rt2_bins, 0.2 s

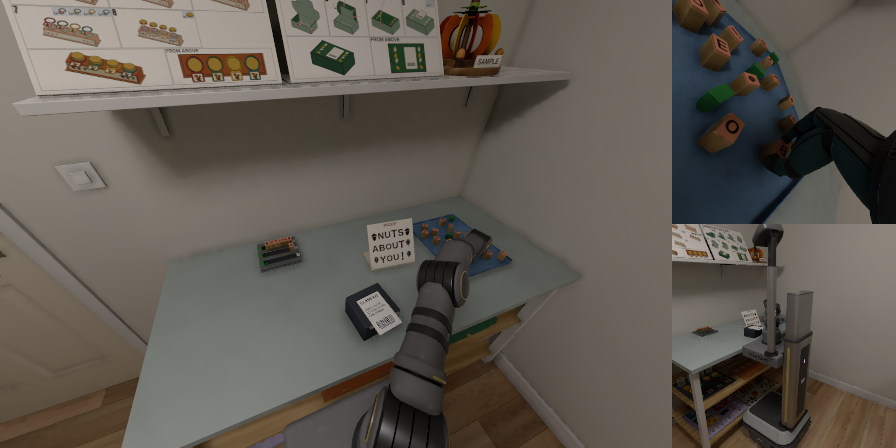R 419 -581 30, -5 -22 -97, 57 -81 15, 11, tips 12 22 105, 13 54 106, 5 36 61. Base. Camera 20 127 677, 74 -28 -62, -36 -93 0

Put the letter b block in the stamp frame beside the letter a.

0 128 128 129 128 128 128 255 128 129 127 128 128 128 128 128 127 128 128 128
